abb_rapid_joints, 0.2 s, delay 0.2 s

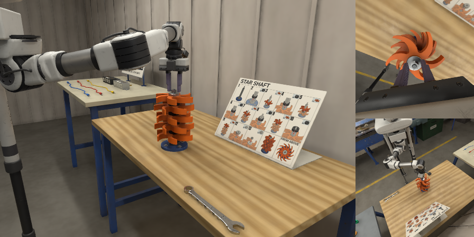R joints 35 99 -80 95 -79 99 6, 749 125 252, 0 0 -100, 82 -57 0, 31. Torso joints 629. Base. Camera 467 -912 446, 26 92 -29, 96 -28 0
MoveAbsJ [34.7,99.4,-80.3,95.0,-79.5,98.5,6.4], vmax, fine, tool0;
g_MoveTo 31.2;
Set_torso [629.3];
Set_base [0.0,0.0,0.0];

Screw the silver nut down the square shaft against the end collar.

MoveAbsJ [34.6,99.0,-79.7,95.0,-79.9,99.1,-45.6], vmax, fine, tool0;
Set_torso [628.2];
